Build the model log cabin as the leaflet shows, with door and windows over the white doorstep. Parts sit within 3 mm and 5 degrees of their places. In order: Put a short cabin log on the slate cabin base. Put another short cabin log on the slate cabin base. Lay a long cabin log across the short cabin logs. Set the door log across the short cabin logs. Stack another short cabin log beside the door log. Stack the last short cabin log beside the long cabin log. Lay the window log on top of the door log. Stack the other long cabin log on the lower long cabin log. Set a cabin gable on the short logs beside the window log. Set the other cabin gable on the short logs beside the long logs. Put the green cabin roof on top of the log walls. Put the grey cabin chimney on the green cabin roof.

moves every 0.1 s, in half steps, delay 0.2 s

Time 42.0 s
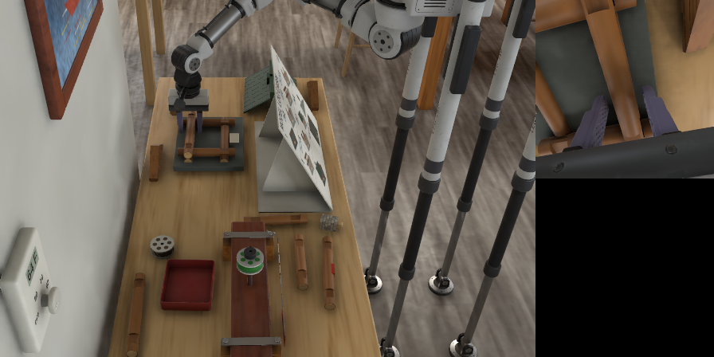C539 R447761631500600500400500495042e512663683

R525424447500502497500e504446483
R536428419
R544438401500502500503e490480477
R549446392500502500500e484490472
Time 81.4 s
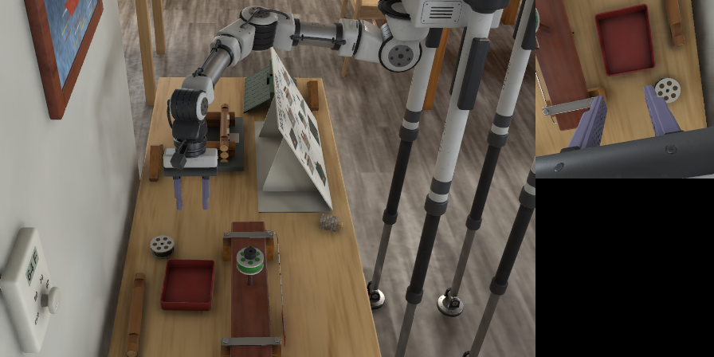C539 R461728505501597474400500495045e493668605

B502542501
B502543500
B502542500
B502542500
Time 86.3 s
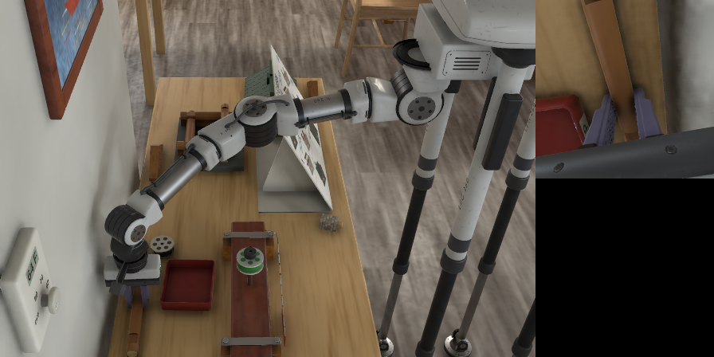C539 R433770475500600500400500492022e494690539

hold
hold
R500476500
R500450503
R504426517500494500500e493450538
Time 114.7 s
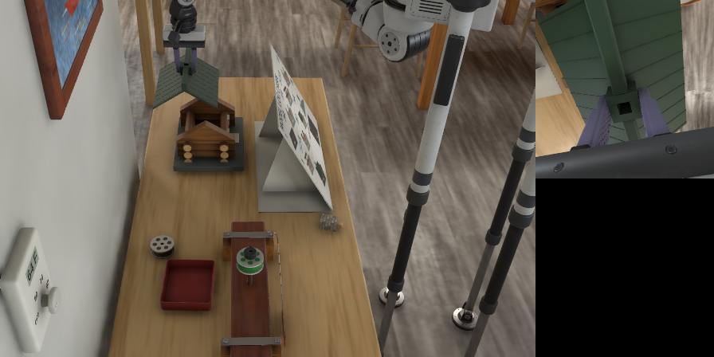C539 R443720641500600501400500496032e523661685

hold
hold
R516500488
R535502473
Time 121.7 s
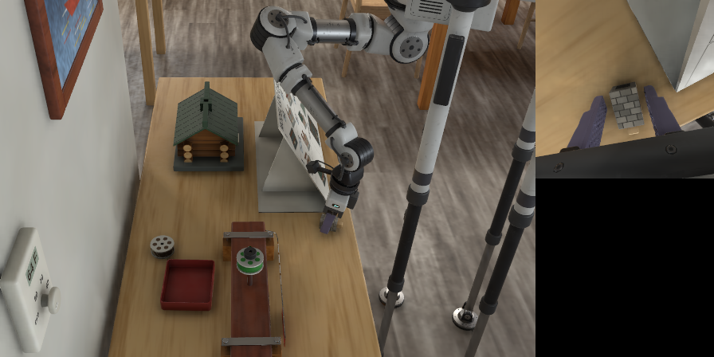C539 R540769542480598505526500596046e503665600

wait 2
R500500500500500500460
R500500500500500500460
R500500500500500500460
R500500500500500500462
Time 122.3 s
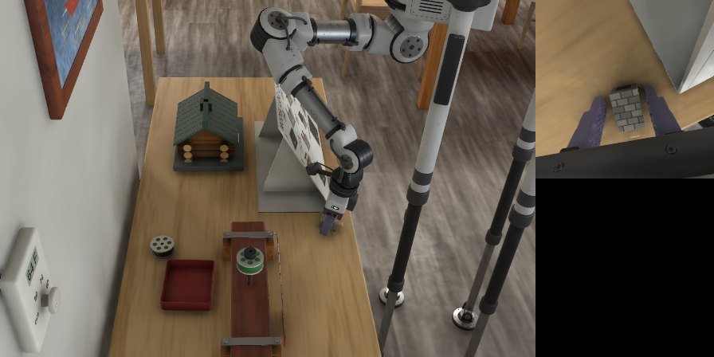C539 R540769542480598505526500596046e503665600

hold
hold
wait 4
R502492496500488500500
R503486492500476500500
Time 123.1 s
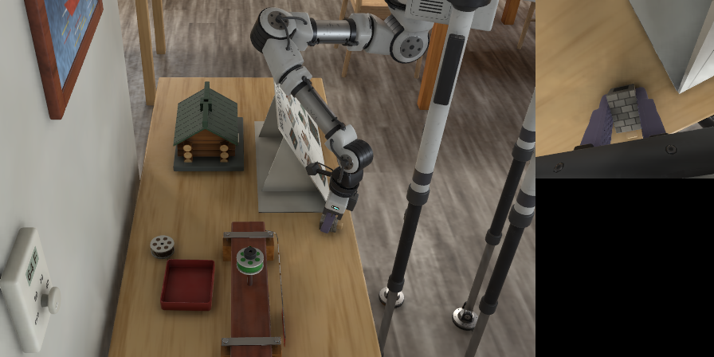C539 R540769542480598505526500596027e503665600

R507484486500464500500
R510484481500452500500e506478495
R510486478500444500500e509476489
R509488477500440500500e506480495
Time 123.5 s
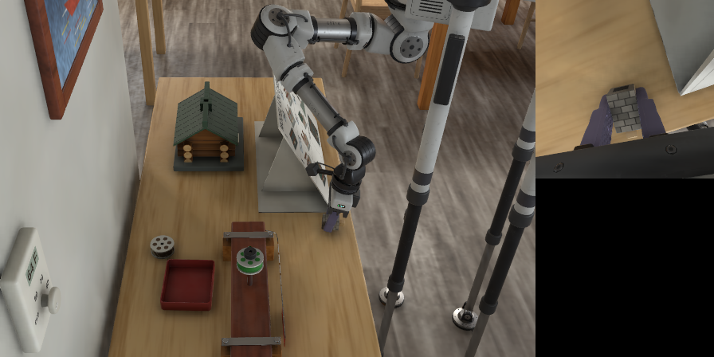C539 R541767540479598501505500600027e503663600

R506492476500440500500e503486500
R503494476500440500500e504488499
R500496476500440500500e503488503
R498498476500440500500e501488504
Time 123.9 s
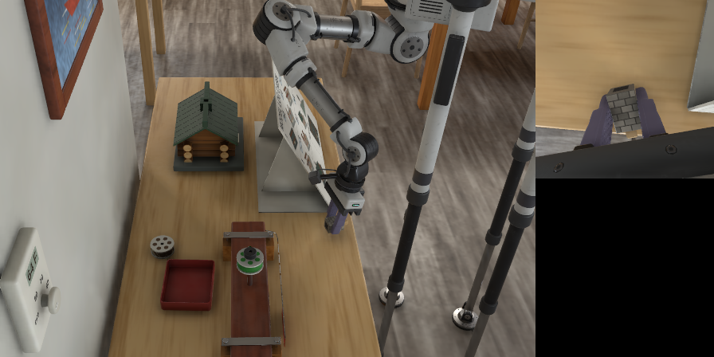C539 R543764534481598492461500592027e504659598

R495498476500440500500e501492504
R493498474499438498500e501490507
R493500474499438498500e498500510
R493500474500440500500e489524518
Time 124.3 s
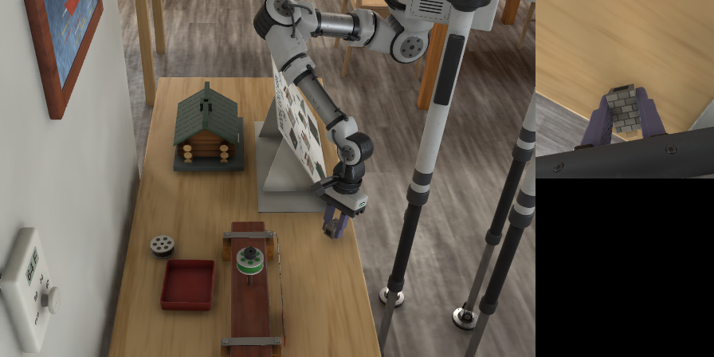C539 R542764528488598484420500561027e505656599

R495500476500440500500e489528515
R495500476498440501500e495512507
R496500477498442501500e498504501
R497500481500446500500e500504497
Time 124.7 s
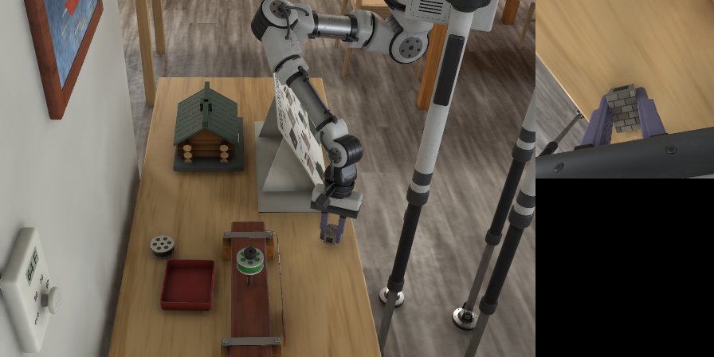C539 R541764523496598480402500519027e503659602

R497500484500460500500
R498502489500472500500
R500514494500486500500
R500526500500496500500
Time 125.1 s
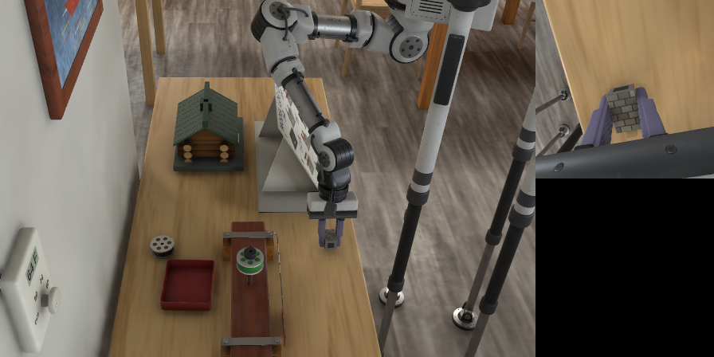C539 R541764519502598480401500488027e503661601

R500526500
R500518500500500500523
R501510502
Re503494495
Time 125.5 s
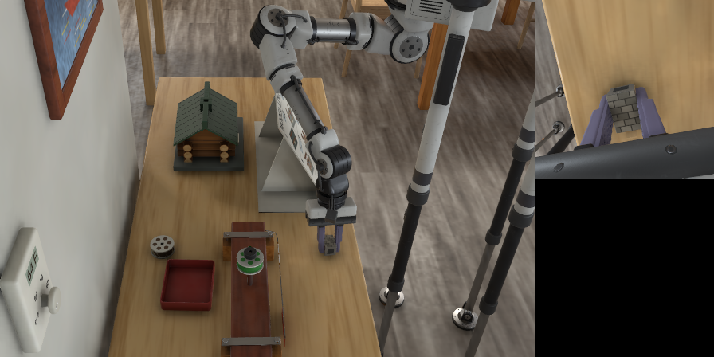C539 R541769519503598480401500486027e503665600

hold
hold
R500500500
hold
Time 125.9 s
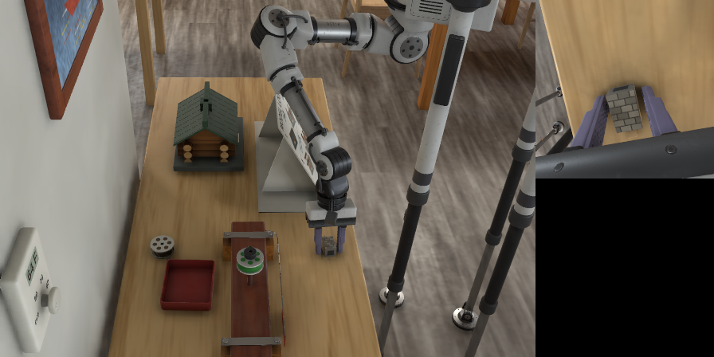C539 R541769519503598480401500486050e503664600

hold
R500490497510500502500
R499478496521500503500
R499470493534500505500
R501466492545500506500
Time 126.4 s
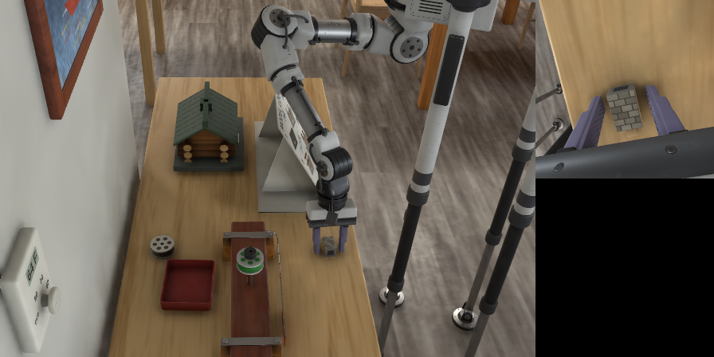C539 R541767519502599487401500486050e504662596

R502462490553500507500
R503460492558500509500e554502400
R506458492559500507500e561506402
R506458492559500507500e567516406
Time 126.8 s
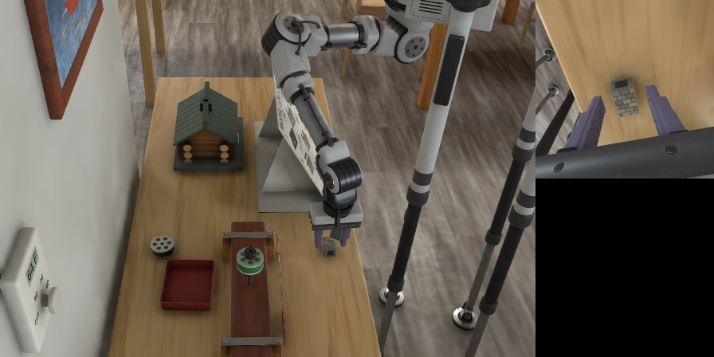C539 R541759517496597524401500486050e513661579

R505466493555500508500
R502476496549500508500
R497488497539500506500
R495498497527500503500
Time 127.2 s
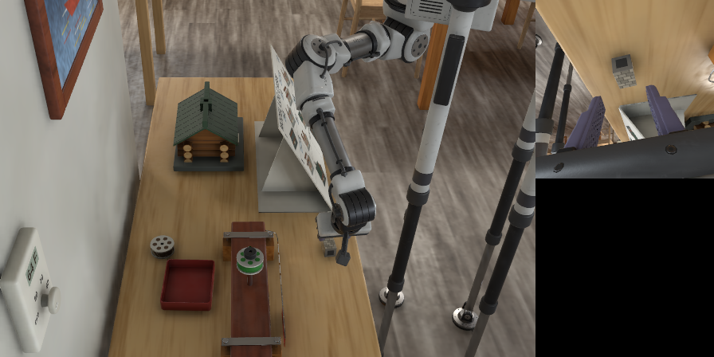C539 R542752516492582557401500486050e524665564

R497502500513500502500
hold
hold
hold
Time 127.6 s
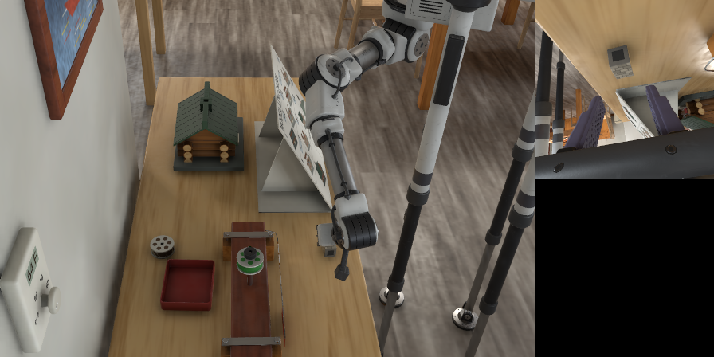C539 R541751515491571570401500486050e531672556

R497520505500498500500
R496542514e497518500
R497560521500498500500e495520504
R497564524
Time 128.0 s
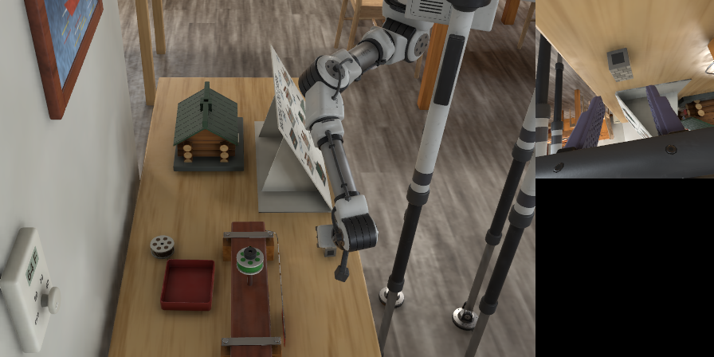C539 R541754516490571570401500485050e531673556

R496552520
R497538515500500500460
R498522510500500500460
R500510506500500500460
